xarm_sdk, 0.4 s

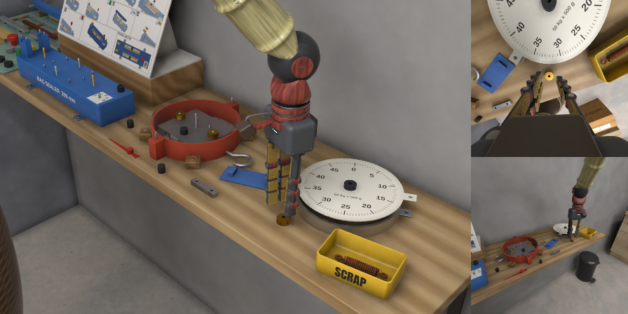R 536 -406 54, -1 1 -100, -49 -87 0, 32. Camera -236 -845 723, 68 48 -55, 58 -82 0
arm.set_servo_cartesian([535.7, -405.7, 54.0, -179.8, 0.5, -29.5])
arm.set_gripper_position(209)

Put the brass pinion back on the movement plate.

arm.set_servo_cartesian([535.6, -405.7, 42.3, -179.8, 0.5, -29.6])
